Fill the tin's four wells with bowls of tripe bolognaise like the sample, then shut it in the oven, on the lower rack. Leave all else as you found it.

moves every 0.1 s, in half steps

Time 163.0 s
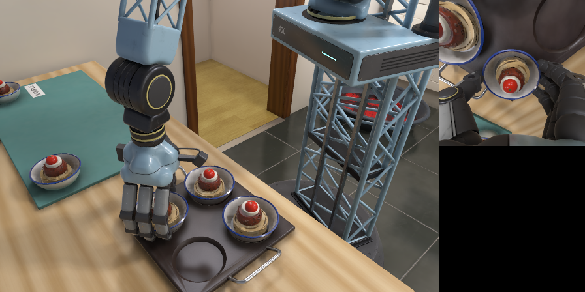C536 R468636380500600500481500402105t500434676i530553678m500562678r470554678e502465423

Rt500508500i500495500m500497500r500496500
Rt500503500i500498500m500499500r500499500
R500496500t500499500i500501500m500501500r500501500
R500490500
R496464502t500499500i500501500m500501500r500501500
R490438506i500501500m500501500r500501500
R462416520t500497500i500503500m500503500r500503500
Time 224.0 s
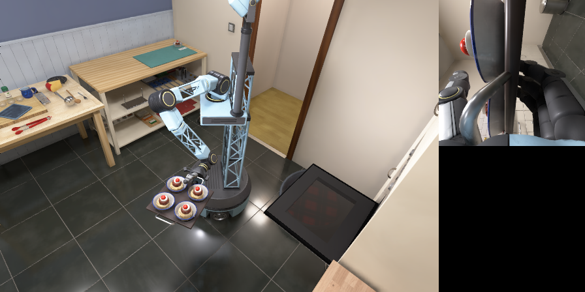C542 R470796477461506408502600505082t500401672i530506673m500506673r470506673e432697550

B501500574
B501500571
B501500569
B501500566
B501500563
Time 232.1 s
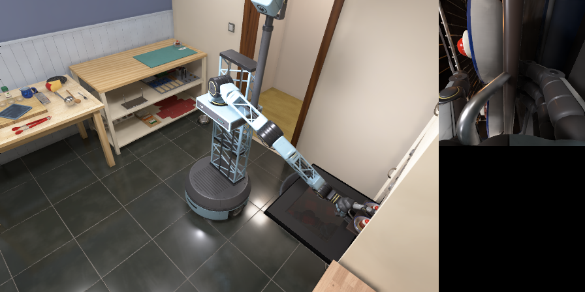C542 R711806445570510430493599507080t500401672i530504672m500504672r470504672e575729538

R500490504
R501488506
hold
hold
hold
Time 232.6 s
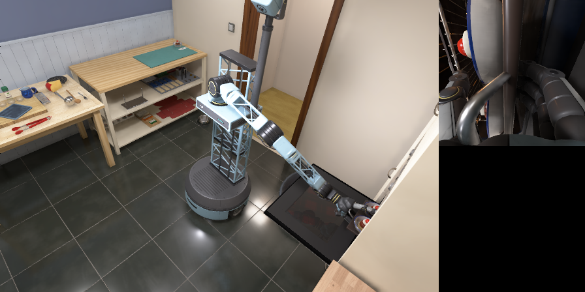C542 R712806445570511430493599508080t500401672i530504672m500504672r470504672e576729538

hold
hold
Rt500511505i500512503m500512503r500512503
Rt500514506i500511502m500511502r500511502
Rt500515507i500511502m500511502r500511502
Rt500504502i500510501m500510501r500510501
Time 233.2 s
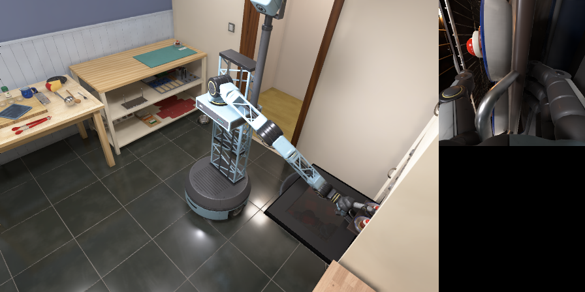C542 R711803445570508429495600506081t500412677i530516674m500516675r470517675e576729538

Rt500497499i500510500m500510500r500510500
Rt500495497i500510500m500510500r500510500
R507524495505500507500t500495498i500512501m500512501r500512501
Ri500508502m500508502r500508502
Rt500497499i500504502m500504502r500504502
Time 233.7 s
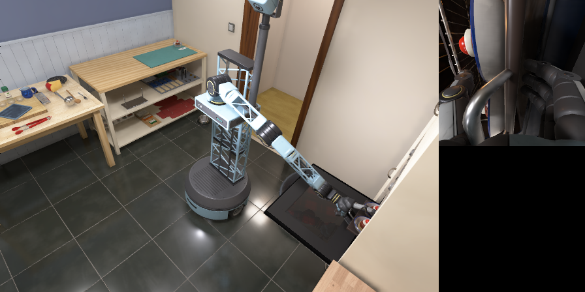C542 R712806445570510429493599507100t500409676i530531676m500532676r470532677e579734541

Rt500494497
Rt500491495
Rt500491495
Rt500501500i500500501
Rt500506503m500500501
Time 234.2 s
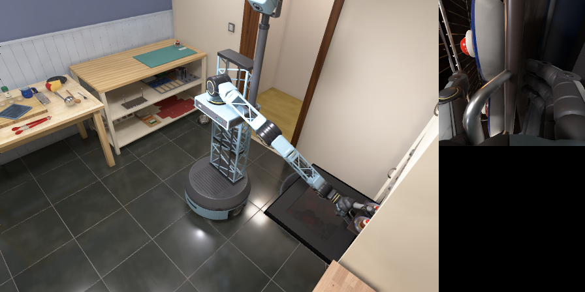C542 R712805445570511429492599507109t500400671i530532677m500533677r470533678e579734541

Rt500511505
R498498504t500511505
R486496517t500508504
R468492533t500501502
R450494549500500500500t500496499
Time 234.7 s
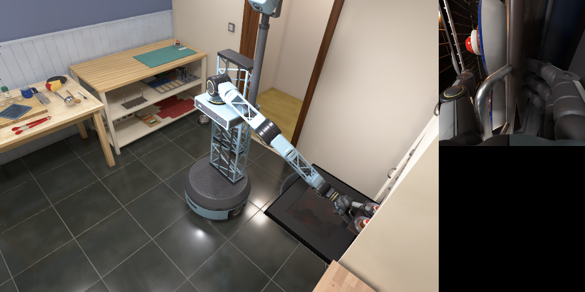C542 R709805448570511429493599507097t500412677i530532678m500533678r470533678e576730538

R439500562502500502500t500495498
R432502569504500502500t500498498
R430502571504500502500
R437500563
R448502553502498502500e471458487
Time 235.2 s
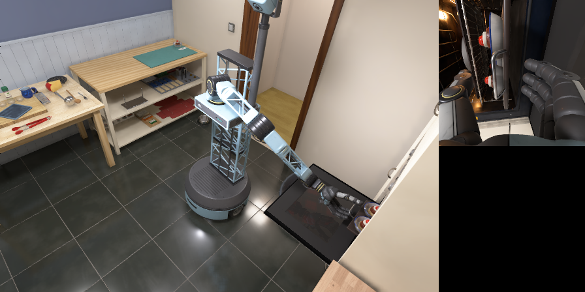C542 R692805464570514429491599510101t500409675i530532678m500533678r470533678e562716530

R470500533
hold
hold
R500500500
hold
hold
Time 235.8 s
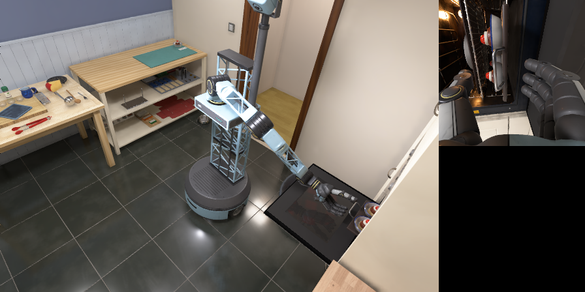C542 R688806468570514430490599510101t500408675i530532678m500533678r470533678e561712529

hold
R500502500
R498504498
hold
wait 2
Rt500508500i500490500m500490500r500490500
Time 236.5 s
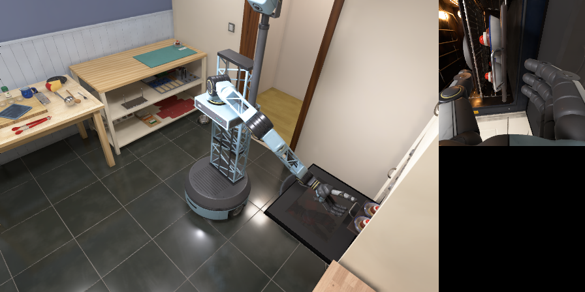C542 R688806467570514430490599510101t500408675i530532678m500533678r470533678e561713529

Rt500517504i500493502m500493502r500493502
Rt500533508i500492502m500492502r500492502
Rt500533505i500491501m500491501r500492501
Rt500533503i500489500m500489500r500490500
Rt500533499i500488498m500488498r500489499
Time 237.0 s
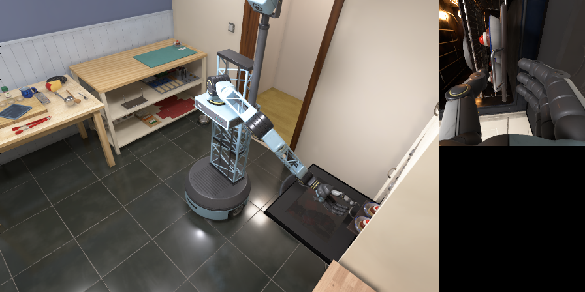C542 R688806467570514430490599510051t500445682i530519680m500519680r470520680e561713529

Rt500532496m500491498r500490498
Rt500532494r500494499
Rt500531491
Rt500530489
Rt500529486
